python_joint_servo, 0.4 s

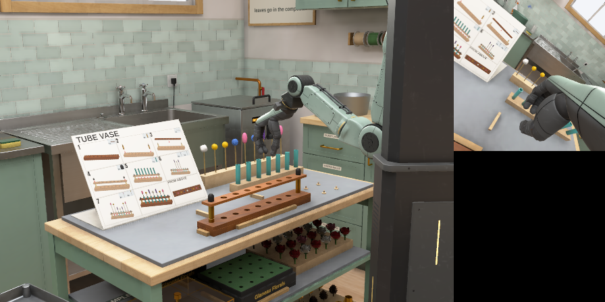R joints -38 6 113 2 -81 -3, 475 345 178, 1 1 -100, 75 66 2, 26, tips 19 33 149, 31 79 150, 8 79 150, -13 48 79. Torso joints 812. Base. Camera -1382 484 592, 98 0 -22, 0 -100 -1
arm.servo_j([-0.665, 0.104, 1.969, 0.040, -1.410, -0.056])
arm.gripper.move(0.026)
arm.move_thumb(0.019, 0.033, 0.149)
arm.move_index(0.031, 0.079, 0.150)
arm.move_middle(0.008, 0.079, 0.150)
arm.move_ring(-0.013, 0.048, 0.079)
torso.move(0.812)
base.move(0.000, 0.000, 0.000)

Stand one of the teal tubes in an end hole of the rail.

arm.servo_j([-0.725, 0.281, 1.656, 0.026, -1.241, -0.036])
arm.gripper.move(0.027)
arm.move_thumb(0.019, 0.034, 0.148)
